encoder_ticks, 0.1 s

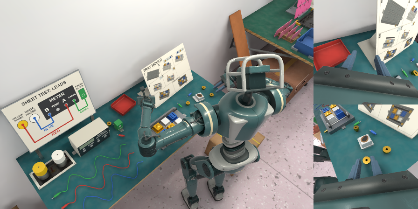R joints 36 58 -46 111 -77 60 -54, 410 -137 71, 4 77 -64, 100 -6 -1, 28. L joints 100 102 -113 124 -112 26 17, 449 392 140, 79 -22 -57, -26 -97 2, 53. Torso joints 400. Base. Camera -563 754 1362, 58 -26 -77, -35 -93 4
2459,2704,1523,3314,1171,2735,1438,28,3190,3210,766,3458,772,2348,2244,53,400,0,0,2048

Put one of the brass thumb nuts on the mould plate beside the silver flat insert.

2446,2680,1503,3305,1139,2714,1437,46,3190,3210,766,3458,772,2348,2244,53,400,0,0,2048
